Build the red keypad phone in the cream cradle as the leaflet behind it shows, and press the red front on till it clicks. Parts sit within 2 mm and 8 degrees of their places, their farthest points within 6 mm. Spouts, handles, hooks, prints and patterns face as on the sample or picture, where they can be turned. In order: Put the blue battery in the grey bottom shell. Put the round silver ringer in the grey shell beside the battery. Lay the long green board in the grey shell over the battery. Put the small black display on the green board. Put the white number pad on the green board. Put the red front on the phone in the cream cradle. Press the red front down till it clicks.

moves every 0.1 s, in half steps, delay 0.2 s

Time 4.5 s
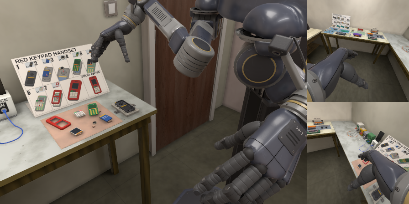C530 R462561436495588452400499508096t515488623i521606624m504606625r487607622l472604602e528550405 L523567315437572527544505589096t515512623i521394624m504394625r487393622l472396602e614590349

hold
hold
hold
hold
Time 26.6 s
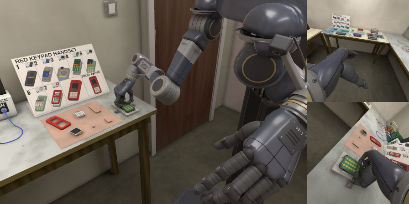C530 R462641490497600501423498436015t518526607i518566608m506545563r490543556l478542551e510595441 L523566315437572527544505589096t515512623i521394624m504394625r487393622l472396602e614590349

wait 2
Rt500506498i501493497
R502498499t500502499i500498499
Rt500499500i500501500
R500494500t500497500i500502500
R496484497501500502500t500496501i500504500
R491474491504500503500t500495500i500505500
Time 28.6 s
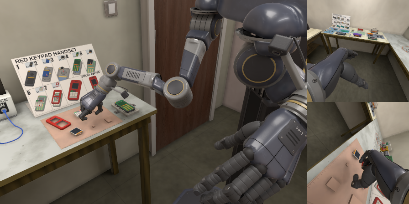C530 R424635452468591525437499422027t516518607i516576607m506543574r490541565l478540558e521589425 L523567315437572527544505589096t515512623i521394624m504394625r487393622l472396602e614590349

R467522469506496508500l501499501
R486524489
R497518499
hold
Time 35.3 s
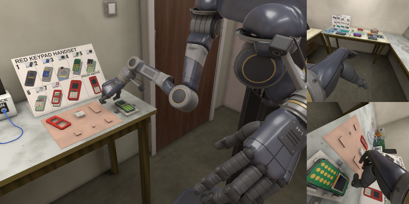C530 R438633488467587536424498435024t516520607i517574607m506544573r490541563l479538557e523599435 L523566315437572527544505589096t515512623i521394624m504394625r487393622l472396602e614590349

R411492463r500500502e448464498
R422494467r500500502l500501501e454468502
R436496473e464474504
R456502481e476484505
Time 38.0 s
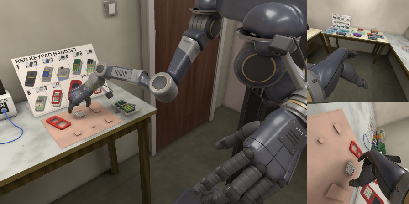C530 R409635476466587537424498435046t515504625i515585625m506544574r490541566l479539559e509590436 L523566315437572527544505589096t515512623i521394624m504394625r487393622l472396602e614590349

R503506501t500503500i500496500
R501506502t501512499i501484498m500500498r500500498l500500499
R501506502t500502500i500499500m499500500r500499500l500500501
R501508502t500501500i499500500m500500501l500500501
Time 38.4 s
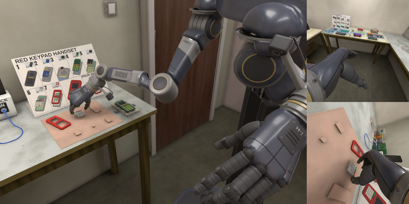C530 R409637476466587537424498435032t515513625i515577625m506544574r490541566l479539559e509591437 L523566315437572527544505589096t515512623i521394624m504394625r487393622l472396602e614590349

R503510501t499498500i499507501m500500501
R503508501
R503508501
hold
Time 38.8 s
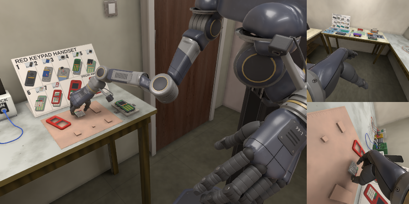C530 R409640476466587537424498435029t515516624i515576625m506544574r490540566l478539560e509592437 L523566315437572527544505589096t515512623i521394624m504394625r487393622l472396602e614590349

R501500502
hold
hold
Rt500505500i500495500
Rt500506500i500494500
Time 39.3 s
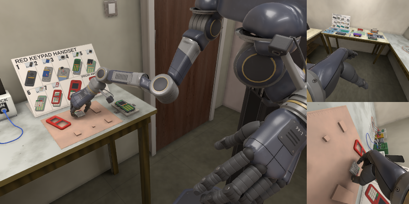C530 R409640476466587537424498435029t515517624i515577626m506544574r490540566l478539560e509592438 L523566315437572527544505589096t515512623i521394624m504394625r487393622l472396602e614590349

Ri500494500
Rt500504500i500495500
Rt500501500i500498500l501500499
Rm500500499r500501499
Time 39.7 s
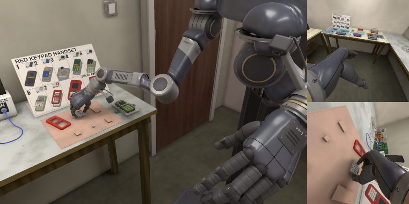C530 R409640476466587537424498435021t515521624i515572626m506544574r490540566l478539560e509592438 L523566315437572527544505589096t515512623i521394624m504394625r487393622l472396602e614590349

hold
Rl500500499
Rm500500499
hold
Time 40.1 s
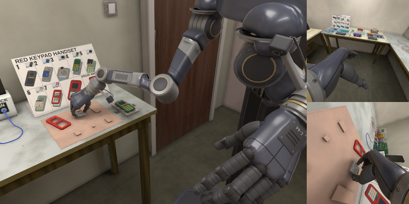C530 R409640476466587537424498435021t515521624i515571626m506544573r490541565l479539559e509592438 L523566315437572527544505589096t515512623i521394624m504394625r487393622l472396602e614590349

hold
R503488501502500499500
R508474503
R525466506e510496484
R546464509501500502500r500500499e525504479
R571472510e549520481
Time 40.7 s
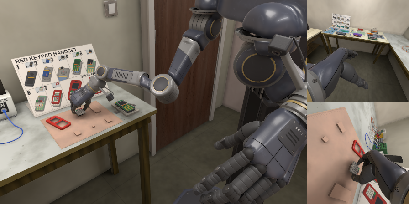C530 R411636476467587537424499435021t515521625i515571626m506544572r490541565l479539558e510591436 L523567315437572527544505589096t515512623i521394624m504394625r487393622l472396602e614590349

R590486512501500502500e566532486
R598496515501500502500e576538492
R599500517503500501500e581538498
R599502517503500501500e585532501
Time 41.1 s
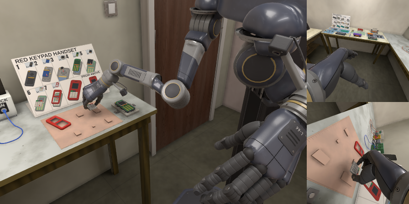C530 R429632478465585538424498435021t515521625i515571626m506544572r490541564l479539558e524598432 L523567315437572527544505589096t515512623i521394624m504394625r487393622l472396602e614590349

R598502515503500501500e586526503
R598500515503500501500e584516499
R596500516e575502490
R587502514e560490482
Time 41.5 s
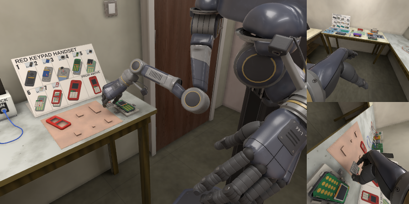C530 R451632481463584540425498434021t515521625i515571626m506544572r490541564l479539558e544603433 L523567315437572527545505589096t515512623i521394624m504394625r487393622l472396602e614590349

R572504512500502500500e545484478
R549508510e529486482
R528512507e514490489
R511510504501500497500
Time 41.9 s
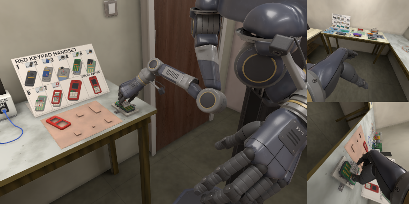C530 R466632484462583540424497435021t515521624i515571626m506544572r490541564l479539558e554601429 L523567315437572527544505589096t515512623i521394624m504394625r487393622l472396602e614590349

R504504503
hold
R501500502
hold
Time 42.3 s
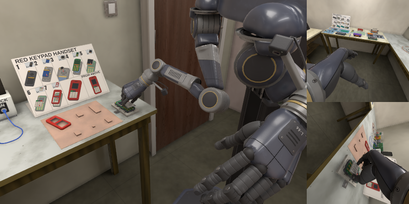C530 R467633484463584541424499435021t515521625i515571626m506544572r490541564l479539558e555600428 L523566315437572527544505589096t515512623i521394624m504394625r487393622l472396602e614590349

hold
hold
R500502500
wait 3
R499506503
R499512503i500499499
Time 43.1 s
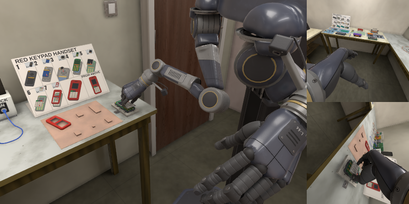C530 R467634484463584541424499435021t515521625i515571626m506544572r490541564l479539558e555600428 L523566315437572527544505589096t515512623i521394624m504394625r487393622l472396602e614590349

R499514503
R501512502
R503506501
hold
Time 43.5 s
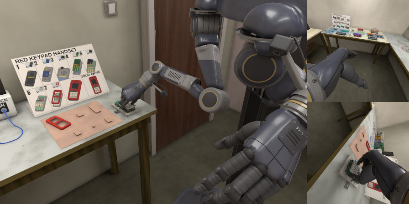C530 R467636484463584541424499435021t515521625i515571625m506544572r490541564l479539558e555600428 L523566315437572527544505589096t515512623i521394624m504394625r487393622l472396602e614590349

R502500499
hold
hold
hold
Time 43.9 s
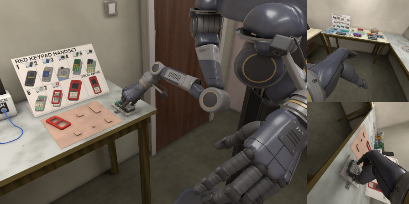C530 R467637484463584541424499435021t515521624i515571625m506544572r490541564l479539558e555600428 L523566315437572527544505589096t515512623i521394624m504394625r487393622l472396602e614590349

hold
Rt501500500i500501500
Rt500498500i500502500
Rt500497500i500503500
Rt500497500
Ri500502500m500500501r500500501l500500501
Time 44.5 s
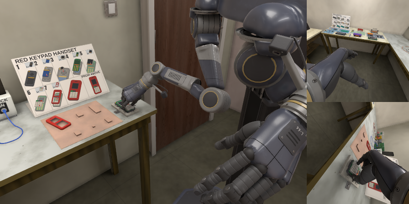C530 R467637483463584541424499435024t515520625i515573625m506544572r490541564l479539558e555600428 L523566315437572527544505589096t515512623i521394624m504394625r487393622l472396602e614590349

hold
Rr500500502
Rm500500501
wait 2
R498488501t500492500i500509500
R491476500t500491500i500510500
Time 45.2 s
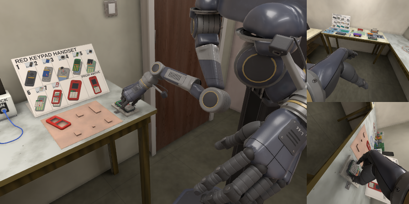C530 R467637483463584541424499435026t515518625i515575625m506544574r490541566l479539559e555600428 L523566315437572527544505589096t515512623i521394624m504394625r487393622l472396602e614590349

R468476493500498500500
R444480485500496500500
R425488478500494500500
R410494475497492499500e439516525
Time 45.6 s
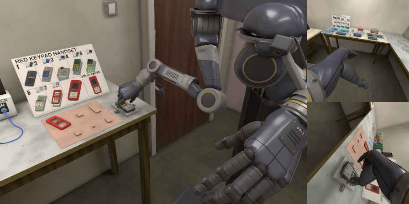C530 R460632481463584540425499434040t515509625i515585625m506544574r490541566l479539559e551602431 L523566315437572527544505589096t515512623i521394624m504394625r487393622l472396602e614590349

R405498473497490499500e425502514
R405500473498490501500e419488503
R405500473500490500500e419478497
R404498471500488500500e417470498
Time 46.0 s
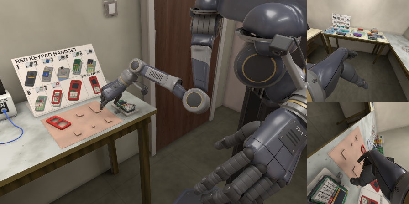C530 R440631475462585537430499429040t515509625i515585625m506544574r490541566l479539559e535603434 L523566315437572527544505589096t515512623i521394624m504394625r487393622l472396602e614590349

R404496471498488501500e419464502
R405496473498488501500e420460505
R405496473498488501500e421458511
R404498471498490501500e425458519
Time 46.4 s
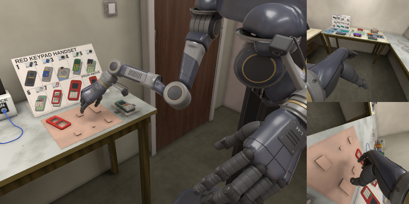C530 R418631469460585533436500423040t515509625i515585625m506544574r490541566l479539559e517595435 L523567315437572527544505589096t515512623i521394624m504394625r487393622l472396602e614590349

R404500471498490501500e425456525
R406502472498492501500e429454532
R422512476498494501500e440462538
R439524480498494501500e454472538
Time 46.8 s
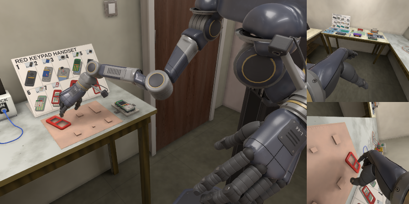C530 R397632463459586530442501419040t515509625i515585625m506544574r490541566l479539559e501586440 L523566315437572527544505589096t515512623i521394624m504394625r487393622l472396602e614590349

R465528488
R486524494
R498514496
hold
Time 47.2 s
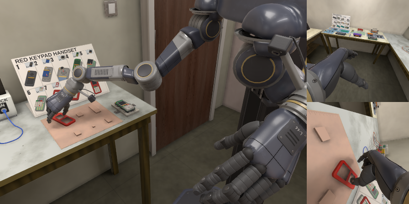C530 R388638460459586529444501417040t515509625i515585625m506544574r490541566l479539559e494582447 L523566315437572527544505589096t515512623i521394624m504394625r487393622l472396602e614590349

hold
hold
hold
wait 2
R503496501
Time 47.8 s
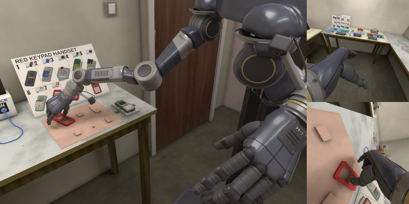C530 R388639460458586529444500417040t515509625i515585625m506544574r490541566l479539559e494583447 L523566315437572527544505589096t515512623i521394624m504394625r487393622l472396602e614590349

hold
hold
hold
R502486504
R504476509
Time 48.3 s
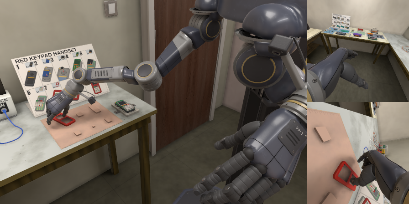C530 R388638460458586529444500417040t515509625i515585625m506544574r490541566l479539559e494583447 L523566315437572527544505589096t515512623i521394624m504394625r487393622l472396602e614590349

R515482526
R521494543
R517512534498502501500
R508522516
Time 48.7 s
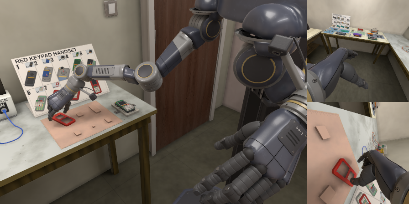C530 R391635465458586529444500417040t515509625i515585625m506544574r490541566l479539559e495584446 L523567315437572527544505589096t515512623i521394624m504394625r487393622l472396602e614590349

R503516505
hold
R502498499
hold
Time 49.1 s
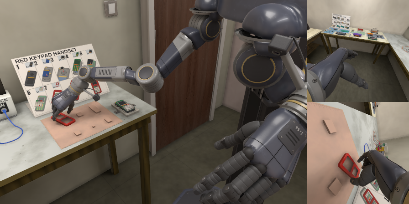C530 R391638467458586528443499418040t515509625i515585625m506544574r490541566l479539559e496585448 L523566315437572527544505589096t515512623i521394624m504394625r487393622l472396602e614590349

R503500501
R501506502
R501514502
R501514502
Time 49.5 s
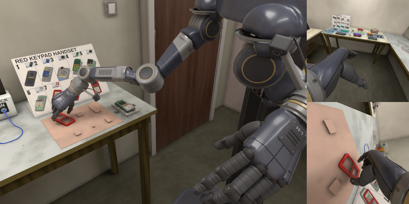C530 R391639466458586528443499418040t515509625i515585625m506544574r490541566l479539559e496585448 L523566315437572527544505589096t515512623i521394624m504394625r487393622l472396602e614590349

R503512501
hold
hold
hold
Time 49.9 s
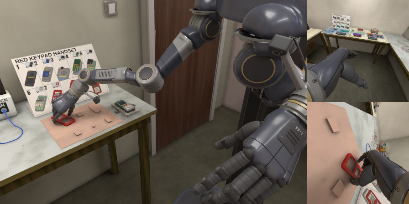C530 R391641466458586529443499418040t514509624i515585625m506544574r490541566l479539559e496586448 L523566315437572527544505589096t515512623i521394624m504394625r487393622l472396602e614590349

hold
R502500504
Rt501499500
R502502504500500500500
hold
hold
R501500502t502499500
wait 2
Rt501504500i500494500
hold
Rt501505500
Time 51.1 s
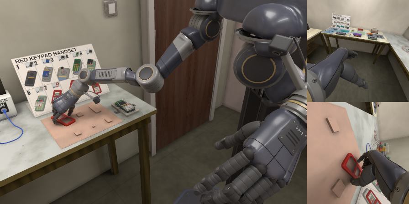C530 R391641467458586529443500418040t514509624i515584625m506544574r490541566l479539559e496586449 L523567315437572527544505589096t515512623i521394624m504394625r487393622l472396602e614590349

Ri500495500
Rt501504500i500495500
Rt501501500i500499500
Rm500500499r500500499l500500499
hold
Rt501502500i501498500m500500498r500500498
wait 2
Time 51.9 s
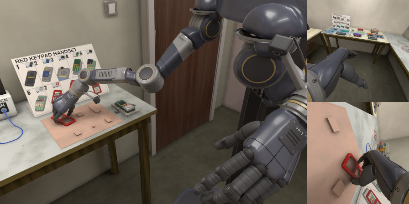C530 R391641467458586529443500418036t514511624i515579625m506544572r491540564l478539558e496586449 L523566315437572527544505589096t515512623i521394624m504394625r487393622l472396602e614590349

R504486503e498490492
R508472503500502500500
R524456508
R545450516500504500500
R569462524500508500500l500500499
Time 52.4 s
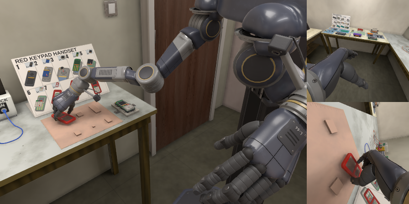C530 R394636467458586529442500418035t515511624i516579625m506544572r491540564l478539558e497585445 L522567315437572527545505589096t515512623i521394624m504394625r487393622l472396602e614590349

R590482530500510500500e557534466
R598492533500510500500t500502500e564536471
R599498534500512500500e566538479
R600500536499512498500e569540487
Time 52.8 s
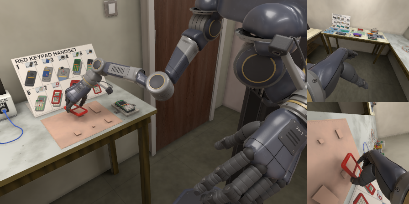C530 R412631473460586532437499422035t515511624i516579625m506544572r491540564l478539558e509592438 L523566315437572527544505589096t515512623i521394624m504394625r487393622l472396602e614590349

R601502535499512498500e570538493
R601502535499512498500e573536496
R601502534501512497500e572532498
R601502534501512497500e573526500
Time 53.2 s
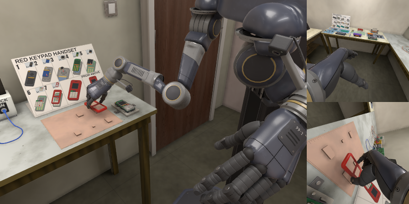C530 R434631481463586535430499428035t515511624i516579625m506544572r491540564l478539558e525601436 L523566315437572527544505589096t515512623i521394624m504394625r487393622l472396602e614590349

R599500534500510500500e572520501
R589502533500508500500e562512499
R576508528499506498500e546504493
R551516518499504498500
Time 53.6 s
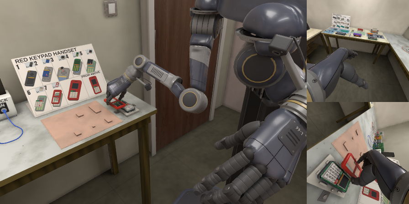C530 R454631488465586538425499434035t515511624i516579625m506544572r491540564l478539558e541605436 L523566315437572527545505589096t515512623i521394624m504394625r487393622l472396602e614590349

R527520509
R512514506
hold
hold
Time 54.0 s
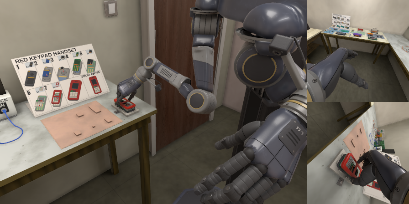C530 R462634490466586539424499435035t515511624i516579625m506544572r491540564l478539558e545605434 L523566315437572527544505589096t515512623i521394624m504394625r487393622l472396602e614590349

hold
R501506502
R499512503
R499512503
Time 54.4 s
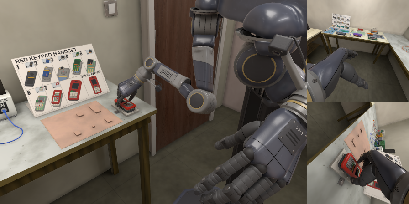C530 R462635490467586539424500435035t515511624i516579625m506544572r491540564l478539558e545605435 L523566315437572527544505589096t515512623i521394624m504394625r487393622l472396602e614590349

R501508502
hold
R502502499
R501502497
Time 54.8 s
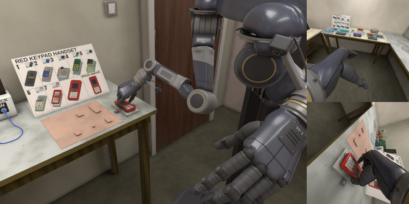C530 R462637490467586539424500435035t515512624i516579625m506544572r491540564l478539558e545605434 L523566315437572527544505589096t515512623i521394624m504394625r487393622l472396602e614590349

R501502497
hold
Rt501502500
R500500500
Ri500498500
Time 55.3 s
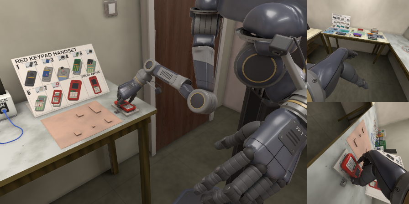C530 R462637490467586539424500435035t514511624i515579625m506544572r491540564l478539558e546604434 L523566315437572527544505589096t515512623i521394624m504394625r487393622l472396602e614590349

Rt501501500
Rt500501500i500499500
R501498502498500501500t500499500i500501500
R501494502491500495500t500498500i500503500
R500490504483500488500t500497500i500504500
R499488507477500480500t500498500
R499486507474500479500t501500500i500503500m500500501r500500501l500500501
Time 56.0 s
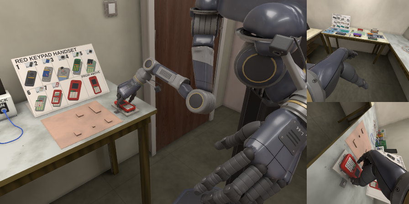C530 R462636489470590533424499435038t514509624i515581625m506544572r491540564l478539558e542606437 L523567315437572527544505589096t515512623i521394624m504394625r487393622l472396602e614590349

R501492506484500485500m500500502
Rr500500502l500500502
R501498502498500501500
R502498499l501500501
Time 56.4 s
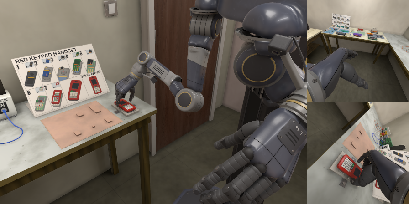C530 R462634490481596522424500435040t515509624i515584625m506544574r491540565l478539559e535608444 L523566315437572527544505589096t515512623i521394624m504394625r487393622l472396602e614590349

hold
hold
R501500502499500498500t500504500i500496500
R500500504492500493500t500512500i500488500
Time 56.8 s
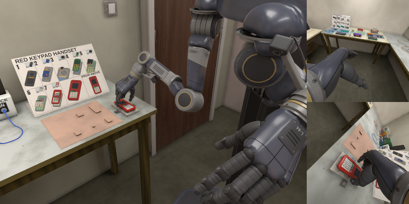C530 R462634490480596521424499435039t515509624i515584625m506544574r491540566l479539560e535608444 L523566315437572527544505589096t515512623i521394624m504394625r487393622l472396602e614590349

R500498504485500487500i500488500
R498498505481500485500t500510500i500488500
R498500505479500484500t500509500i500495500
R500498504479500484500t500502500i500495500e443482512
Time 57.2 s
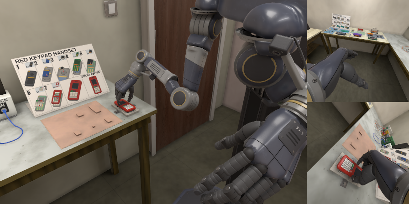C530 R462634490488599512424499435022t515520624i515572625m506544574r491540566l479539560e527607447 L523566315437572527544505589096t515512623i521394624m504394625r487393622l472396602e614590349

R501498506481500485500t500502500
R500504504489500492500t500502499i500496499
R501510502t501512497i501487496m500500498r499500498l500500498
R503510501t500502500i500497500m500500501r499500500l500499500
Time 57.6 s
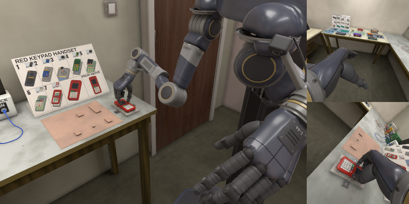C530 R462635491499600499424499435016t515525624i515567625m506544574r491540566l479539560e518604449 L523566315437572527544505589096t515512623i521394624m504394625r487393622l472396602e614590349

R503512501t501510498i501491498m500500499r500500498l500500499
R500516500t502517496i502487496m500500497r500500497l500500498
R500522500i502488496l501500497
R500524500499500498500t502510498i501496499m500500497r500500497l501501497
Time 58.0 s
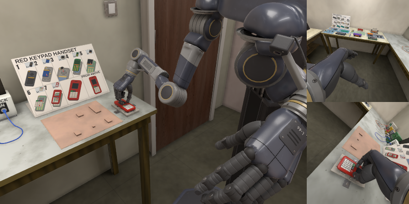C530 R462635491498600500424498436005t515530623i516556623m506544572r490540564l479539558e518605450 L523566315437572527545505589096t515512623i521394624m504394625r487393622l472396602e614590349

R496528497t500493502i497517505m500500502r500500502l500500502
R494532496t501490503i497518505m500499503r500500502
Rt501489503m500499503l500500504
R496502502500500500500t502490503i498514503m500500502r500500502l500500502
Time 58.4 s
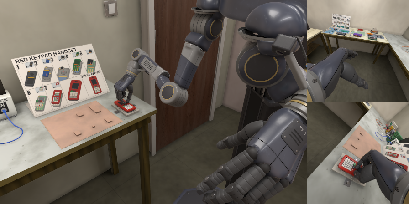C530 R462636491499600500423499436003t514532622i517556623m507543572r490540564l479539558e519605450 L524566315436572527544505589096t515512623i521394624m504394625r487393622l472396602e614590349

R498504505t503490503i498514503r500500502
Rt502493502i499511502
Rt500498501i499506501
hold
